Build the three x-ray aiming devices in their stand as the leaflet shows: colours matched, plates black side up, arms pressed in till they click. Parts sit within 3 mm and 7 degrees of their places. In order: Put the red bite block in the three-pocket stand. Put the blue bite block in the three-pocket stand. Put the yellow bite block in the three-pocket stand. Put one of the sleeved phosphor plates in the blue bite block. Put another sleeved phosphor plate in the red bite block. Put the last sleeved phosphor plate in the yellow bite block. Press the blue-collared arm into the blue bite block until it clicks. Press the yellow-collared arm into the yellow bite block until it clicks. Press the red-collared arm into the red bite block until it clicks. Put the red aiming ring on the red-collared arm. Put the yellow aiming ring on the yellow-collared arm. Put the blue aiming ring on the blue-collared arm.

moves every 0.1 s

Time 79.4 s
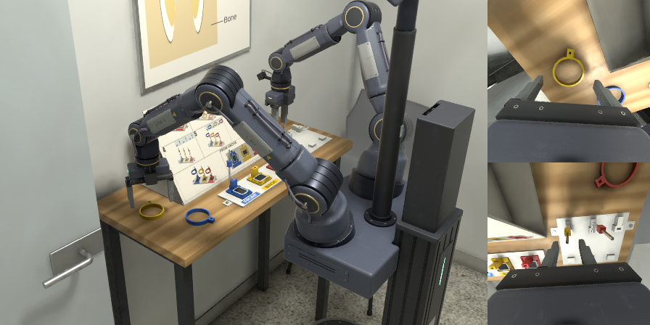C531 R528742716500600500563500578039e585639684 L433752608500600500595500531100e486648570

R489511509
R490509508
R495505504500500500500
hold
hold
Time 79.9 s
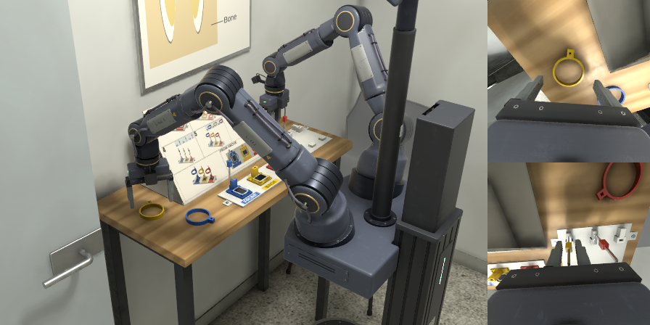C531 R524746719500600500563500577025e580643687 L433752608500600500595500531100e486648570

R501499500500500500475
hold
hold
hold
hold
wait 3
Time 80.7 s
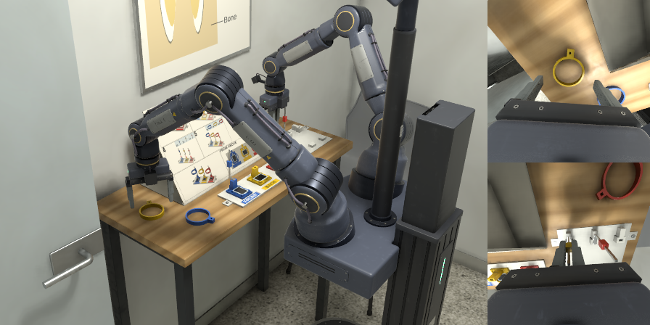C531 R524746719500600500563500577011e580643687 L433752608500600500595500531100e486648570

R500486496
R498474489
R490476469
R483485451
R479491441
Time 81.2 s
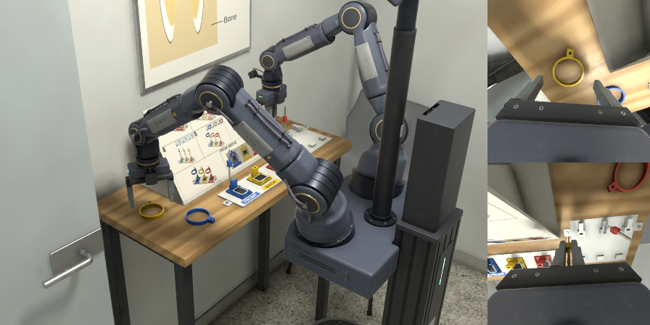C531 R520738707500600500563500577011e582638680 L433752608500600500595500531100e486648570

R478493439
R478494439
R479495441
R479495439
R480495443
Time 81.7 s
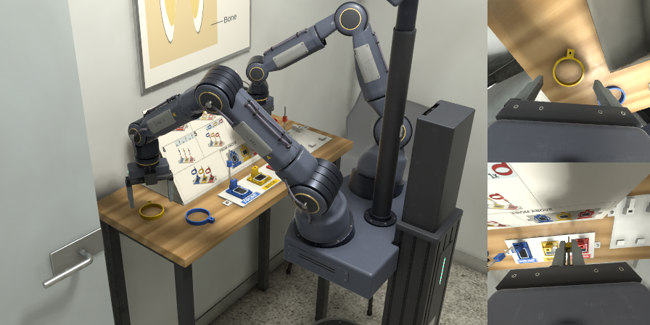C531 R508735674500600500563500577011e575635668 L433752608500600500595500531100e486648571

R486499458
R492504473
R496503487
hold
hold
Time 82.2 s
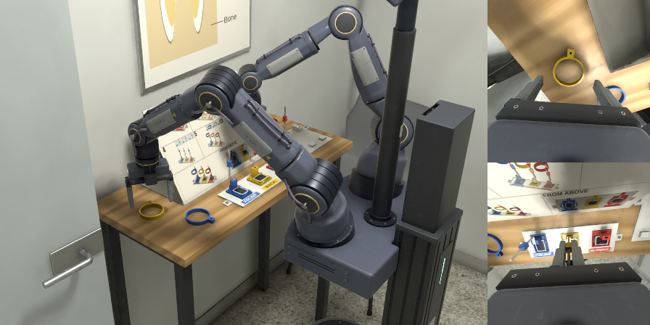C531 R503735660500600500563500577011e570636663 L433752608500600500595500531100e486648571

hold
hold
R502500500500499500500
R502500501
hold
hold
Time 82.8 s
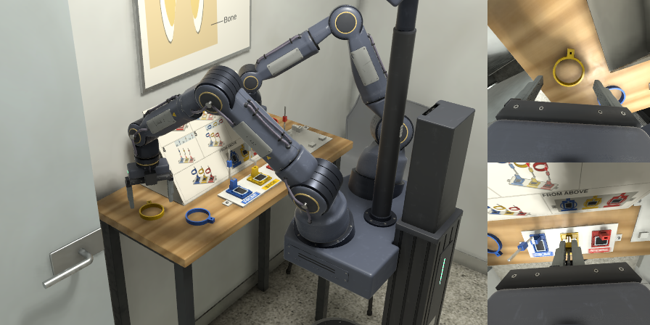C531 R503736660500600500563500578011e570636664 L433752608500600500595500531100e486648570

R501499500
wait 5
R501500500
R501502500500501500500
R501503500
R501504500
R502505500
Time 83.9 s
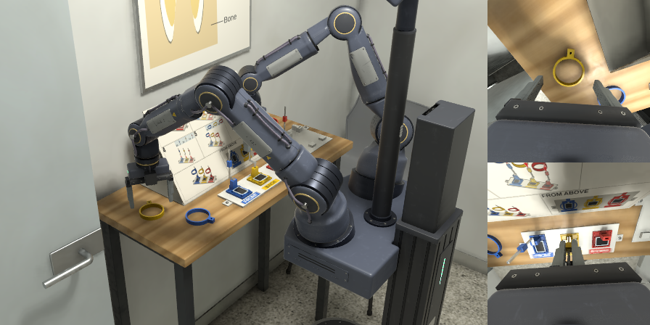C531 R503737660500600500563500577011e569636663 L433752608500600500595500531100e486648571

R502505500
R501505501
R501505501
R501504500
hold
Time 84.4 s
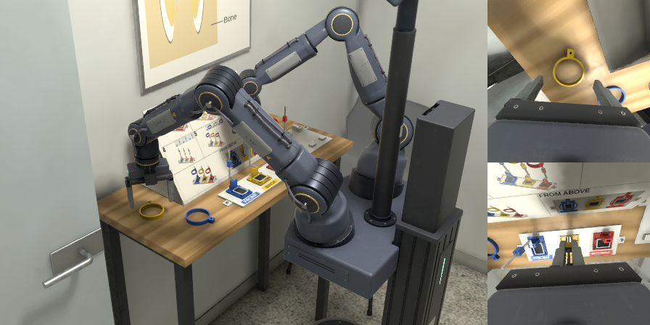C531 R503740660500600500563500577011e568637664 L433752608500600500595500531100e486648571

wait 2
R502501500
R502504500
R502506500
R503508499
R503510499
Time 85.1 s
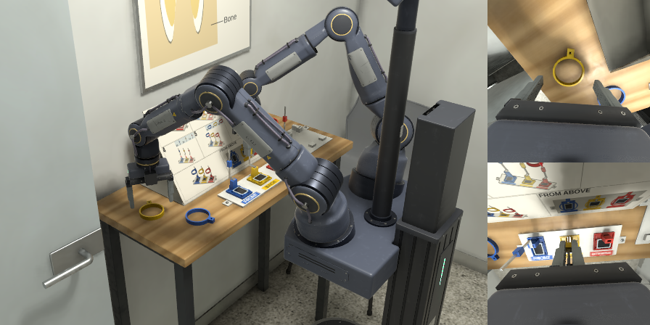C531 R503740660500600500563500577011e568637664 L433752608500600500595500531100e485648571

R503512499
hold
hold
R503505499500500500500
R503501500500500500514
R502500500
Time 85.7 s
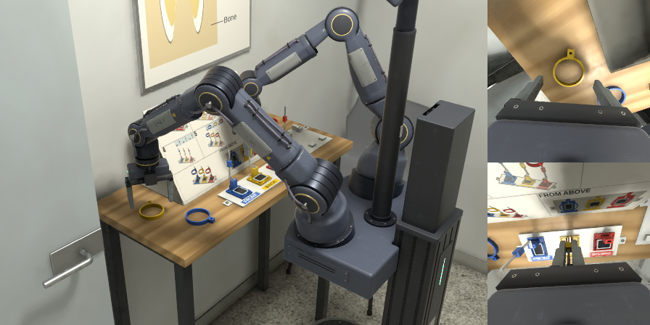C531 R503741660500600500563500577013e568637664 L433752608500600500595500531100e485649571

R502500500
hold
R502496500
R501484500
R501470501
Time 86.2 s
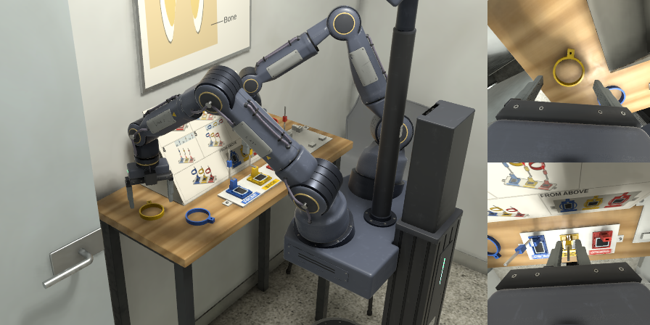C531 R503736661500600500563500577025e569636664 L433752608500600500595500531100e486648570

R505455504
R512447511500500500504
R524467525
R535493541500500500506
R537512550
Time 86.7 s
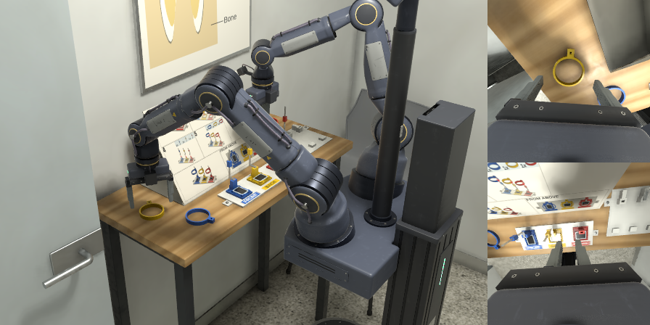C531 R514721674499600500563500577029e585631667 L433752608500600500595500531100e486649571

R533518553500500500509
R530521555
R528521555
R527521556
R527521557500500500505
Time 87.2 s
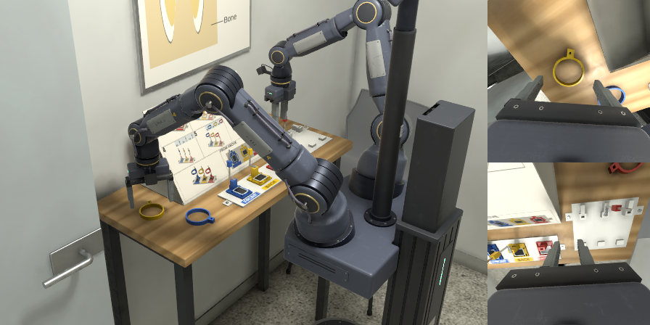C531 R528732702500600500563500578034e591633676 L433752608500600500595500531100e486648571

R526521555
R525519552
R521515542
R514510528
R507505514
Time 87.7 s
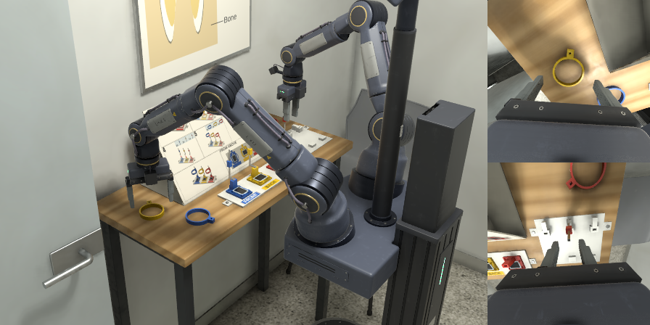C531 R539742728500600499563501578039e590639686 L433752608500600500595500531100e486648570

hold
hold
hold
R501499500
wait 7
R500500498
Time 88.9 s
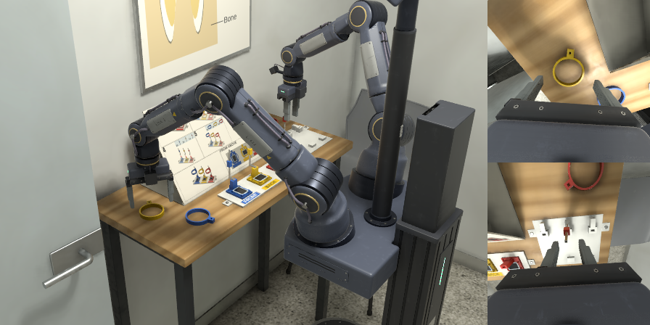C531 R539741728499600500563500578039e590639686 L433752608500600500595500531100e486648571

hold
hold
hold
R496504504500500500493
R490510507500500500486
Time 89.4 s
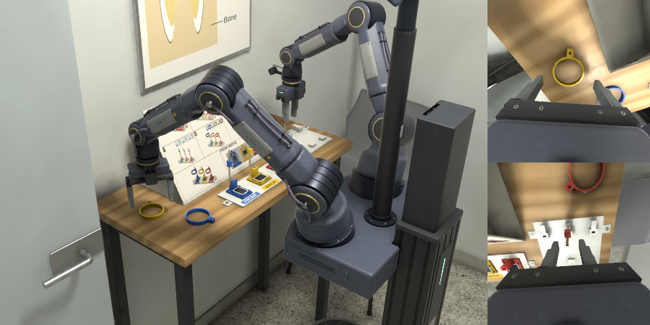C531 R538743729500600500563500578037e589640687 L433752608500600500595500531100e486648570

R489512508
R491509507
R496505504
R499501501
hold
R501499499500500500475
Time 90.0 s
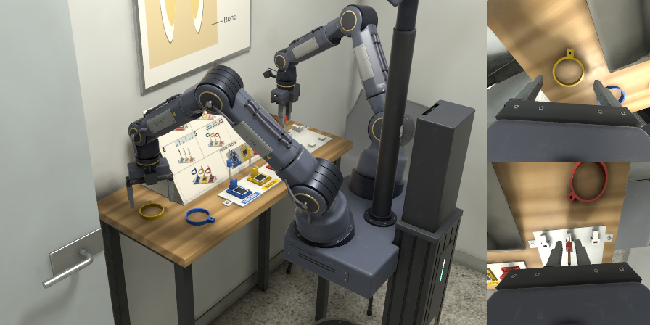C531 R534746731500600500563500578025e584643690 L433752608500600500595500531100e486648570

hold
hold
hold
hold
hold
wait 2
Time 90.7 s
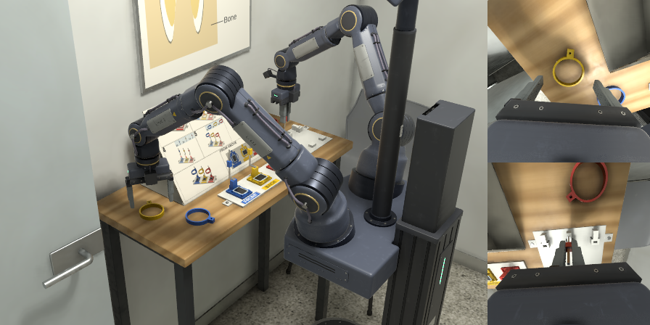C531 R534746731500600500563500578011e584643690 L433752608500600500595500531100e486648570

R500488497
R498477492
R493476475
R488482458500500500500
R485489449
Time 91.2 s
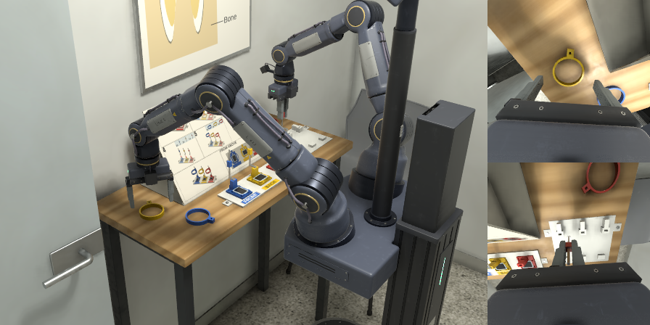C531 R531738721500600500563500578011e587638684 L433752608500600500595500531100e486648570

R483492445
R483494444
R484494444
R485494446
R486495450
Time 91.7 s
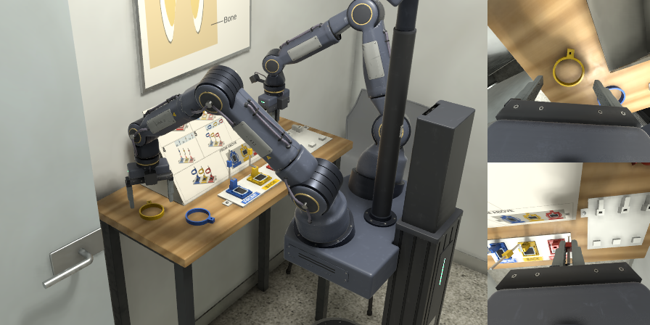C531 R521734689500600500563500578011e586633674 L433752608500600500595500531100e486648571

R490500463
R494504477500499500500
R497504489
hold
R501499500
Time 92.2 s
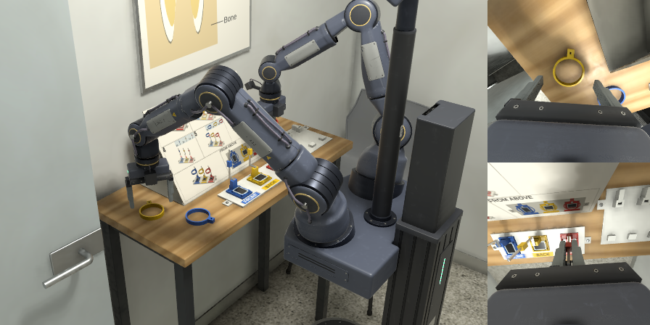C531 R519736680500600500562500578011e583633670 L433752608500600500595500531100e486649571

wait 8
R502500500
hold
hold
R501499500
hold
hold
hold
hold
R501500500
R501501500
R501503500
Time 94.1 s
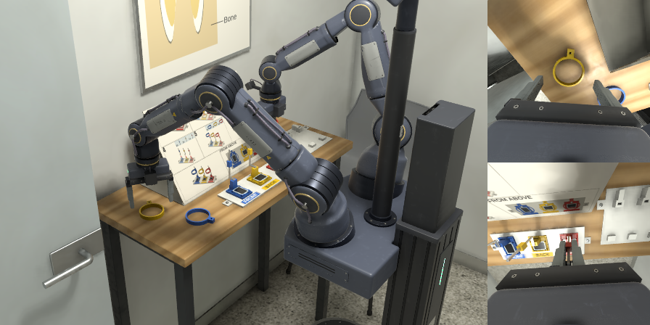C531 R519736680500600500562500578011e583633670 L433752608500600500595500531100e486648571

R501505500
R501505500
R501505499
R501505499
R501505500
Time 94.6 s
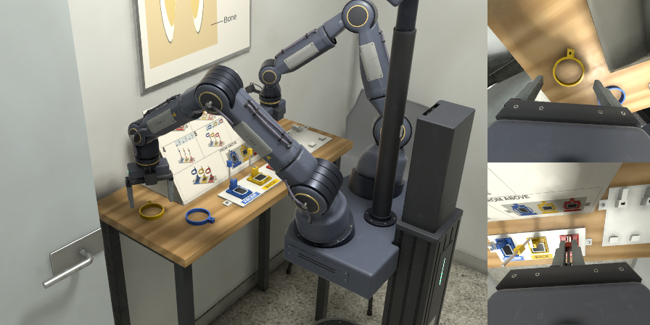C531 R519739680500600500562500578011e582634671 L433752608500600500595500531100e486648571

R501504500
hold
hold
hold
R502501500
R502504500
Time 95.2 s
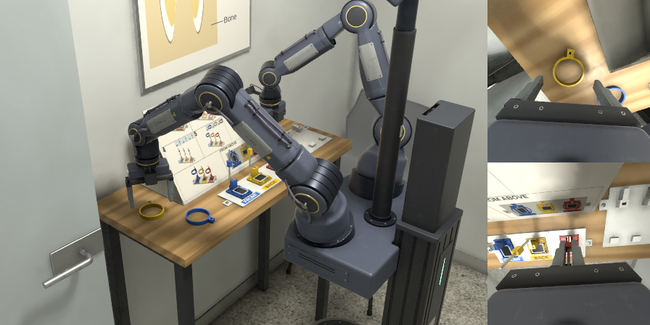C531 R519740680500600500562500578011e581634671 L433752608500600500595500531100e486648571

R502505500
R502507499
R502510499
R502512499
R503511499
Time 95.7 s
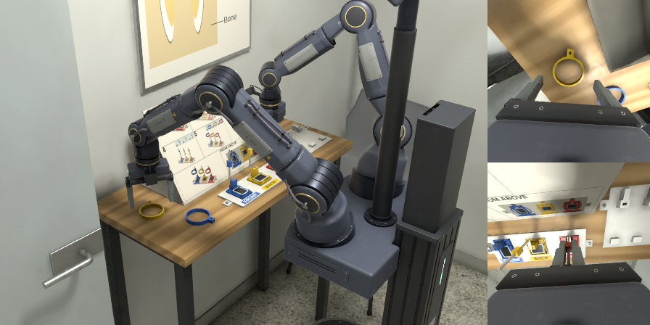C531 R519741680500600500562500578011e580634671 L433752608500600500595500531100e485649571

hold
hold
R503505499
R502500500499500500514
R502499500
hold
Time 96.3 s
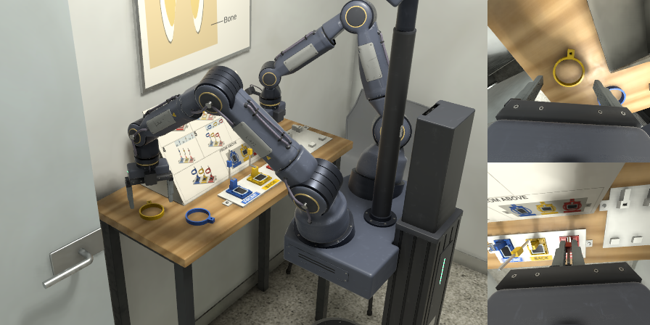C531 R519741680500600500562501578016e581634671 L433752608500600500595500531100e486649571

R502499499
R501497499
R501486500500495500500
R501473500500488500500
R501460500500479500500
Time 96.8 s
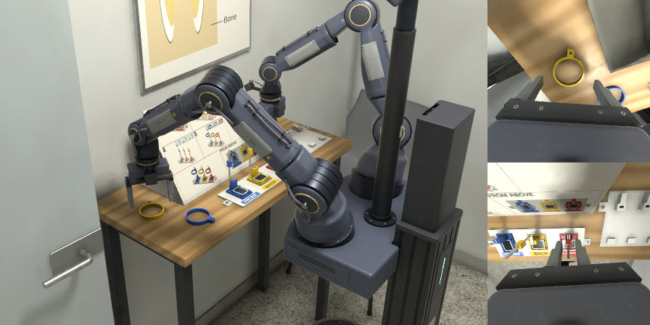C531 R519735680500600500555500583025e584633671 L433752608500600500595500531100e486648570

R501451501500471500500
R501452505500465500500
R502463512500465500503
R501479522500465500500
R502494532501464500506
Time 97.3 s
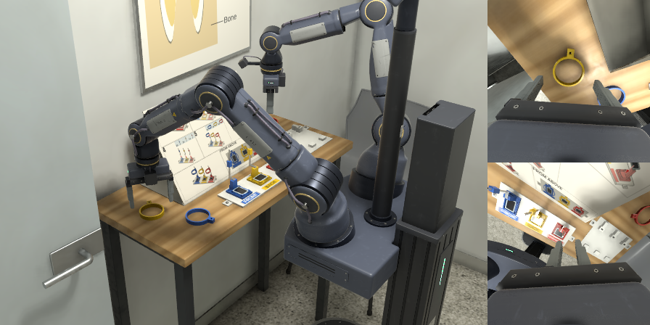C531 R519714685499600499497501600025e593631673 L433752608500600500595500531100e486649571

R502510541501464500500
R502520546500465500507
R502528550500466500500
R502532549500469500503
R502534549501470500500
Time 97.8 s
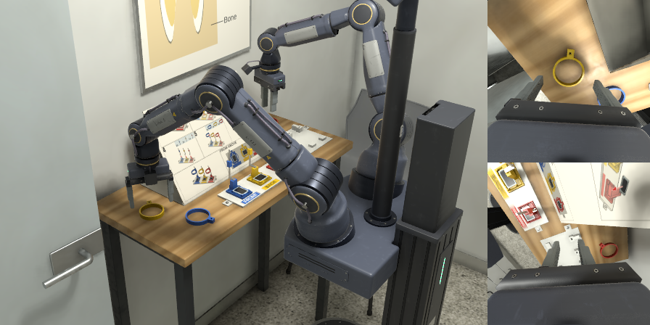C531 R519725710500600499438501578036e588638684 L433752608500600500595500531100e486648570

R503535550501471500503
R502534549500471501500
R502535550500471501500
R502533547501472501500
R502531544501474500503
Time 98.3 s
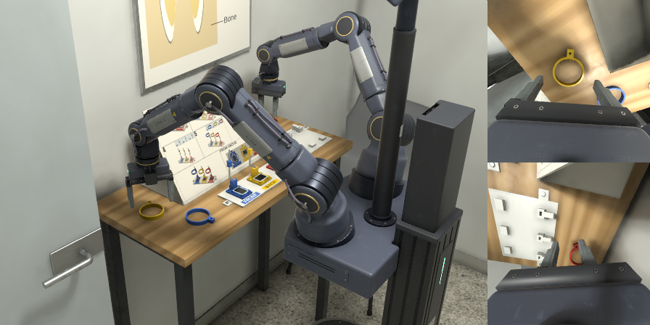C531 R520744738500600499406501534039e581654701 L433752608500600500595500531100e486648570

R501524534501480500500
R501517523501486501500
R500507511501492501500
hold
R500499499
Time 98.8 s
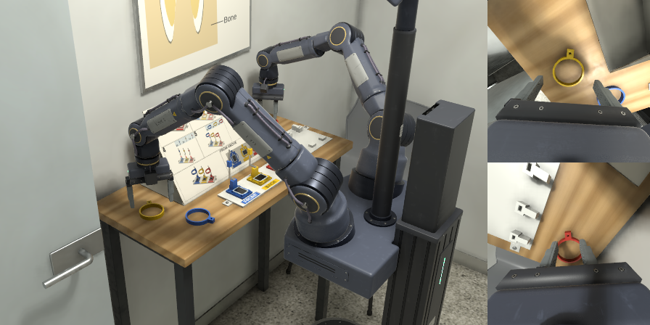C531 R520752749500600500401500511042e579663707 L433752608500600500595500531100e486648570

hold
hold
hold
hold
R500499498
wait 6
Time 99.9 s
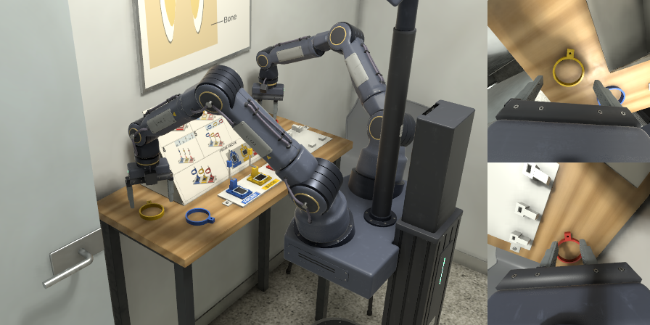C531 R519752748500600500401500512042e579663707 L433752608500600500595500531100e486648570

R501509496500500500487
R501519492500501500485
R501522493
R501519496
R501511499
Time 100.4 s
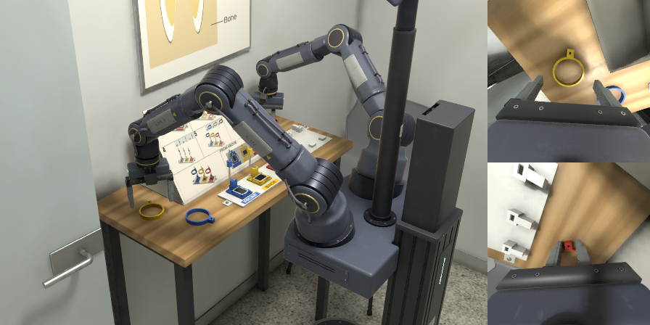C531 R519761746500600500401500512027e578665708 L433752608500600500595500531100e486648570

R501503499
hold
R501499499500500500473
hold
hold
hold
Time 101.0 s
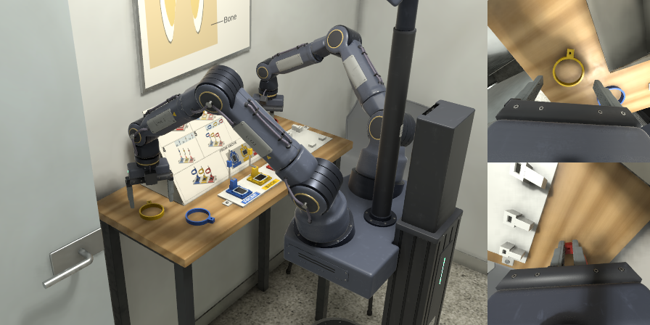C531 R520762746500600500401500512014e577666708 L433752608500600500595500531100e486648570

hold
hold
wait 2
R500485500500502500500
R500471500500507500500
R501461499500519500500
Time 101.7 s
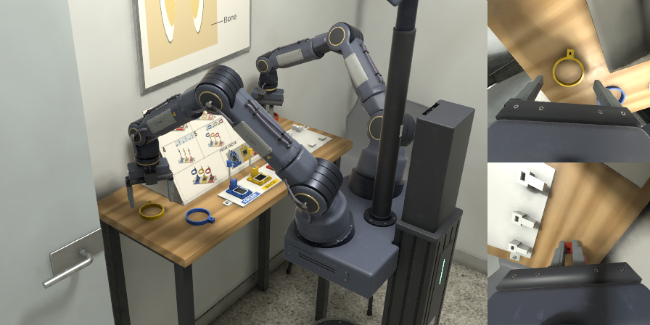C531 R519754746500600500402500520013e578663707 L433752608500600500595500531100e486648570

R502458498500530500500
R500458495500536500500
R500463490500537500500
R500468479500538500500
R500474469500537500500
